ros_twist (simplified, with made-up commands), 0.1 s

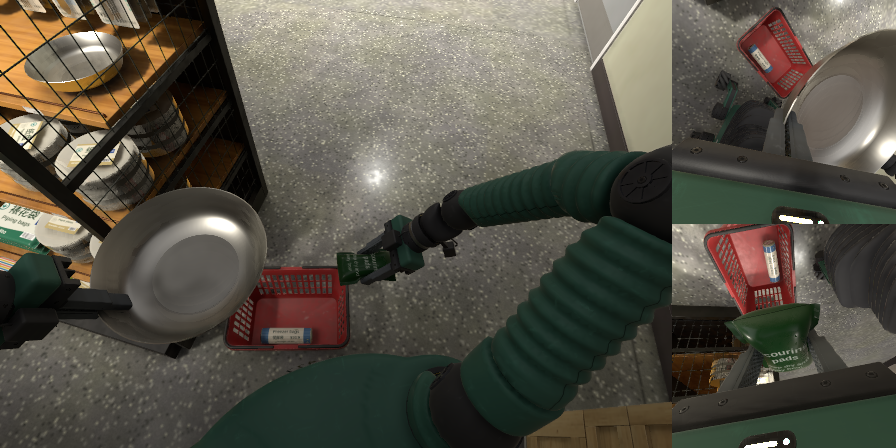R 376 -199 681, 16 58 -80, -97 26 0, 57. L 359 225 892, 14 -39 -91, 29 -86 41, 3. Base. Head -20 57. Camera 97 -25 1367, 51 -18 -84, -34 -94 0

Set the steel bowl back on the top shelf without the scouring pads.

right_twist: {linear: {x: -0.001, y: -0.003, z: -0.001}, angular: {x: 0.00, y: 0.00, z: 0.00}}
right_gripper: {position: 0.056}
left_twist: {linear: {x: -0.001, y: -0.004, z: 0.001}, angular: {x: 0.02, y: 0.00, z: 0.00}}
left_gripper: {position: 0.000}
cmd_vel: {linear: {x: -0.005, y: 0.073}, angular: {z: -0.04}}
head: {pan: 0.00, tilt: 0.00}
